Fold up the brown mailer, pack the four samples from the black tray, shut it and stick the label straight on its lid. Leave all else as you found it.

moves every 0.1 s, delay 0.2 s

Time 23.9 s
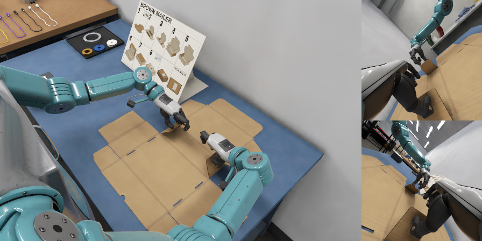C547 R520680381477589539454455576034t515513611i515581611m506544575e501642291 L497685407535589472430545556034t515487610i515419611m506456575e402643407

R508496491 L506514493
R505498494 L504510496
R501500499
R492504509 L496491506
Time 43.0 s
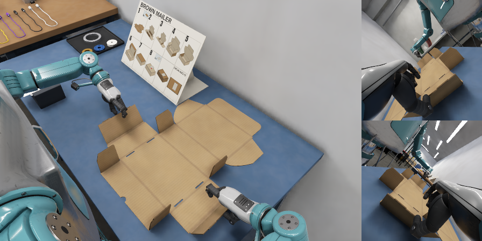C547 R520678337471590533439456566032t515516608i515581611m506544575e501643259 L444679419531590468439544566031t515484608i515419611m506456575e359641415

R485508516t500496503 L515508484t500504503
R489508511t500493503 L510508488t500508504
R496508504t500490504 L504507495t500511504
R508502493t500493503 L493502507t500507503e496495503
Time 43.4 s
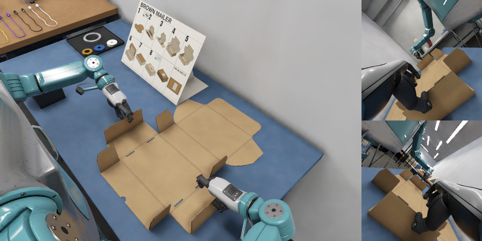C547 R514680343470589533439455566031t515516609i515581611m506544575e499645262 L450680413530590468439544566031t515484609i515419611m506456575e361643413

R518501480 L481501519
R527499471503500502500 L473499530497500497500
R531497467506500505500 L469497534494500495500
R531496467507500507500t500502499 L469496533493500494500t500498499
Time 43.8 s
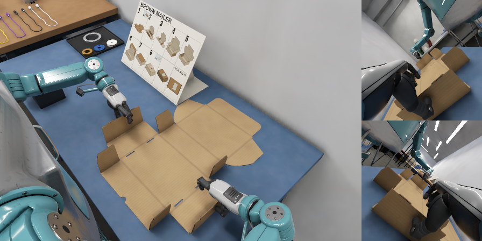C547 R519681338469589534440454565037t515510612i515581611m506544575e501643260 L445681417531589467439546565038t515491612i515419611m506456575e359641415

R527497471506499506500t500503498 L473497529494500494500t500497498
R516498483504499504500 L484498518496500496500t500497498
R506500494t500502499
L500500500
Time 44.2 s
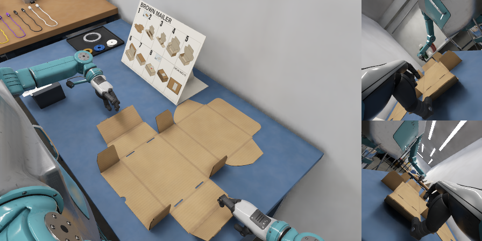C547 R531679326461582543444442560035t515512610i515581611m506544575e506639261 L433679431539582459444557560035t515488611i515419611m506456575e358639417

hold
R500500500
Lt500500501i500499501
Lt501504507i500494508m499499511
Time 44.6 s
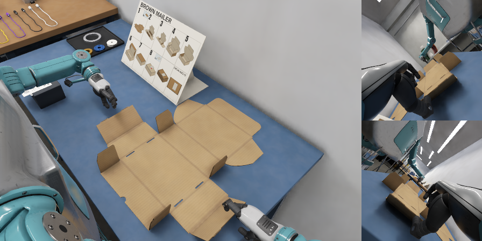C547 R531679325461582542444442560034t515513610i515581611m506544575e506639262 L433679431539582458444557560035t515488610i515419612m506456575e358639417

Lt502512512i502485513m498491531
Lt500519511i504480510m498463546
Lt500518506i505485504m498441536
Lt502512501i504493501m500449517
Lt500505500i502497500m500473502
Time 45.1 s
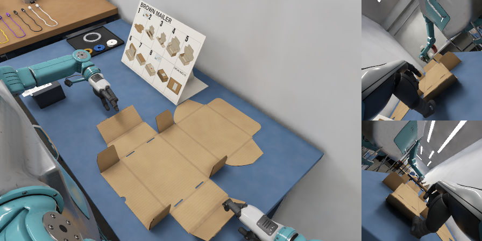C547 R531679325461582542444442560034t515513610i515581611m506544575e506639262 L433679431539582458444557560082t516507624i519397624m504422623e358639417

Lt499502499m500491499
hold
Lt499500500m500498500
Rt500499501i500501502
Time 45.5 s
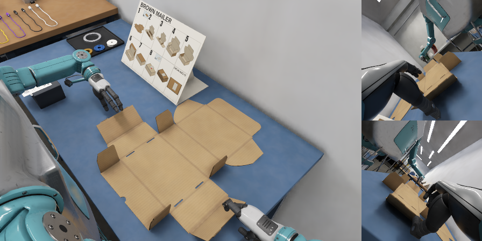C547 R531679325461582542444442560034t515513610i515581611m506544575e506639262 L433679431539582458444557560096t516512623i521394624m504395625e358639417

Rt501496507i500506509m500501511
Rt502488512i502515513m499509531
Rt500481511i504520510m498537546
Rt498481506i505515504m499559536
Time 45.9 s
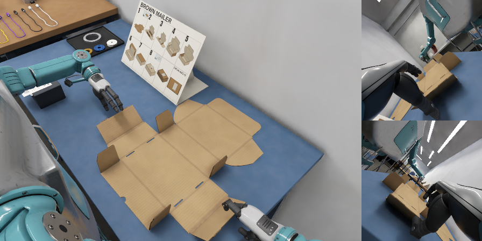C547 R531679325461582542444442560044t516507618i515590621m506544589e506639262 L433679431539582458444557560096t515512623i521394624m504393625e358639417

Rt502487501i504506500m499551517
Rt500495500i503502500m500527502
Rt500498499m500509499
hold
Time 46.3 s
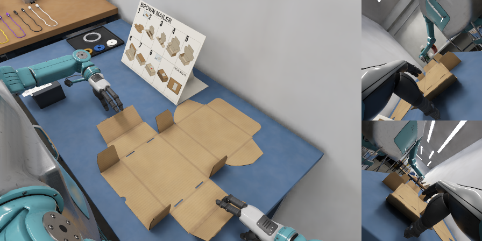C547 R531679325461582542444442560096t517488623i521605624m504603626e506639262 L433679431539582458444557560096t515512623i521394624m504393625e358639417

Rt499500500
R499503500t499508502i500495501m500494500 L500503500499500499500t500495501i500510501m500506500
R498509501501500501500t500513502i500490501m500488500 L501509499t500489501i500515501m500511500
R496515504502501502500t500512501i500490500m500488500 L504515496498500499500t500489501i501514501m500512500
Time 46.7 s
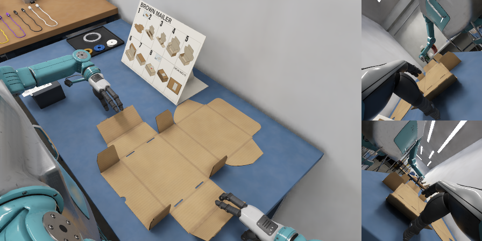C547 R531679325461582542444442560096t515488623i521604625m504606625e506639262 L433679431539582458444557560096t515512623i521395624m504394625e358639417

R493518508t500511500i500493499m500488500 L507519493t500488500i501512500m500512500
R491517509501500501500t500509499i500493499m500488500 L508518491499501499500t500488500i500512500m500512500
R492513508t500510499i500490499m500488500 L507513492t500488500i500511500m500512500
R495508505t500511500i500489500m500488500 L505507495t500488500i500510500m500512500
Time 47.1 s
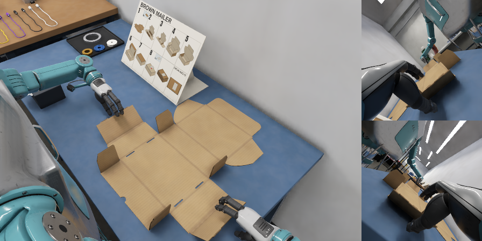C547 R529685328460580544446440559071t515504625i521591626m504590625e505641265 L435685428540580456445559559070t515497624i521414625m504409625e362642415

Rt500511500i500488500m500490500 Lt500489500i500505500m500511500
Rt500503500i500495500m500495500 Lt500497500i500504500m500505500
Rt500502500i500495500m500497500 Lt500498500m500504500
Rt500503500 Lt500501500i500501500m500501500
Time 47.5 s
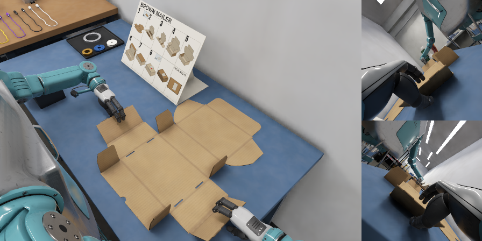C547 R527688329459580545446440559044t515517624i521577625m504575625e504641266 L436688427541580456446560559043t515483624i521425625m504424625e364642414

Rt500503500 Lt500494499i500504499m500503499
Rt500501500i500498500m500498500 Lt500498500i500503500m500503500
Rt500504500i500495500m500495500 Lt500495500i500505500m500505500
Ri500495500 Lt500496500
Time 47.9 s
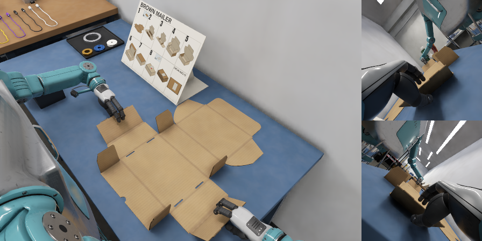C547 R527688329459580544446440559039t515519624i521573625m504573625e504641266 L436688427541580456446560559036t515480624i521429625m504428625e364642414

Rt500505500i500495500m500495500 Lt500496500i500505500m500505500
Rt500504500i500495500m500495500 Lt500496500i500505500m500505500
Rt500504500i500495500m500495500 Lt500496500i500505500m500505500
Rt500504500i500495500m500495500 Lt499496500i500505500m500505500
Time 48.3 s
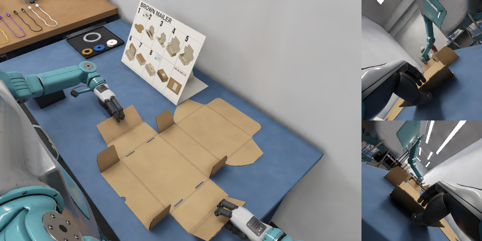C547 R527688329459580544446440559028t515524624i521567625m504567625e504641266 L436688427541580456446560559027t516476624i521434625m504433625e364642414

Rt500505500i500495500m500495500 Lt499496500i500505500m500505500
Rt500505500i500495500m500495500 Lt500496500i500505500m500505500
Rt500505500i500494500m500495500 Lt500495500i500505500m500505500
Rt499505500i500494500m500495500 Lt500495500i500505500m500505500
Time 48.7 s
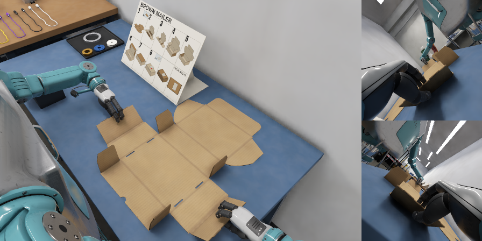C547 R527688329459580544446440559015t516530624i521560626m504560625e504641266 L436688427541580456446560559015t515471624i521441625m504440625e364642414

Rt499505500i500494500m500495500 Lt500495500i500505500m500505500
Rt500505500i500494500m500495500 Lt500495500i500506500m500505500
Rt500505500i500495500m500495500 Lt500495500i500505500m500505500
Rt500505500m500496500 Lt500495500m500504500
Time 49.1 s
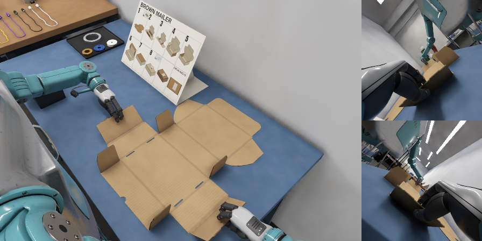C547 R527688329459580544446440559004t515535625i521554626m504554625e504641266 L436688427541580456446560559004t515465624i521446626m504446625e364642414

Rt500505498i499495498m500498499 Lt500495498i499505498m500501499
Rt502517494i499488495m500495497 Lt502484494i499512495m500504497
Rt503527488i498481491m500492495 Lt503473488i498518491m501508495
Rt504530486i498480490m501491495 Lt504471486i498520490m501509495
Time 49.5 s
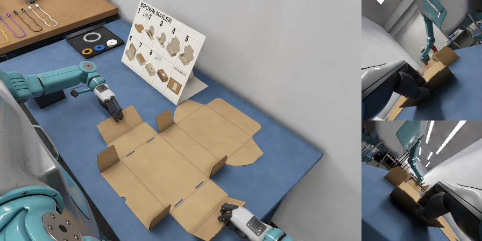C547 R527688329459580545446440559000t515538624i522551626m504551625e504641266 L437688427541580456446560559000t515462624i522450625m504449624e364642414

Rt504530486i497479490m501490495 Lt503471486i497520490m501509495
L500500500
hold
hold
R497491504496500496500e498500487 L503491496504500503500
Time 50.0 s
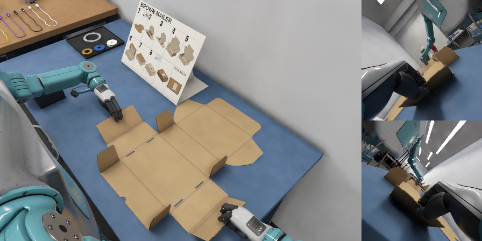C547 R527688329459580545446440559000t515538624i521550626m504551625e504641266 L437688427541580456446560559000t515462624i521449625m505449624e364642414

R493482508493500493500e497500478 L507482492507500507500
R489474511490500491500 L510474488510500509500
R487471514489500490500 L513472485511500510500
R484472517489500489500 L516472483511500510500
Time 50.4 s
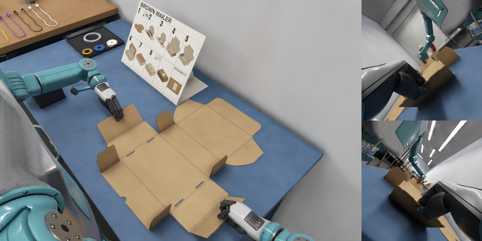C547 R525683331464585539442447562000t515538624i521550626m504551625e503641260 L438683425535585461442552563000t515461624i521449625m505449624e359641415

R481474520489500490500 L518474481511500510500
R478474523489500489500 L521475477512500511500
R476474527488500488500 L524475473513500512500
R473477530488500488500 L527477470513500512500
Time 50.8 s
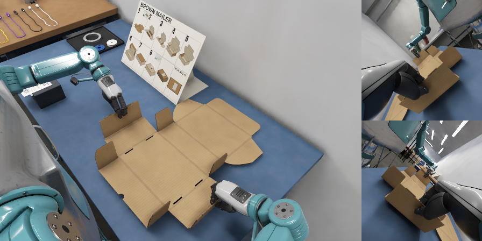C547 R519672338479595523436469570000t515539624i521550626m504551625e505639257 L444673418521595477435531570000t515461623i521449626m505448625e358636420

R471481532488500489500 L529481468512500511500t504473487i497522489m500510495
R467488535489500490500 L533487465511500510500
R465495538491500492500 L535494463509500508500
R467502536493500494500 L533502464507500506500
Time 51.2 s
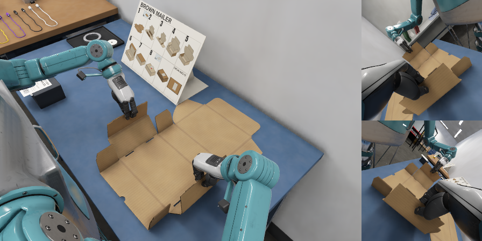C547 R506663352499600502432498573000t515539624i521550626m504551625e509637270 L457664404502600499432502574000t516461623i522449626m506448625e374635423

R472508531495500496500 L528507470505500505500
R483508519497500498500 L518508481
R495506506 L506506494
R511500488503500503500 L489500512496500498500
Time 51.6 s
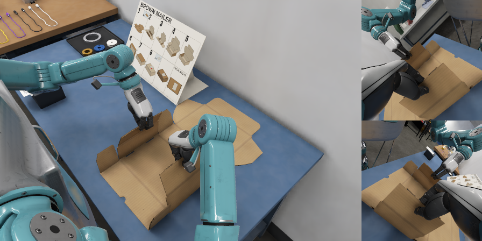C547 R495664363507600494433509573000t515539624i521550626m504551625e508637285 L468664393494600508432490573000t516461623i522449626m506448625e391636420

R525496474506500506500 L475496527494500495500
R534499464509500509500 L467499536490500492500m499511494
R536506461512500512500 L465506539487500489500
R537514460514500515500 L464513540484500487500
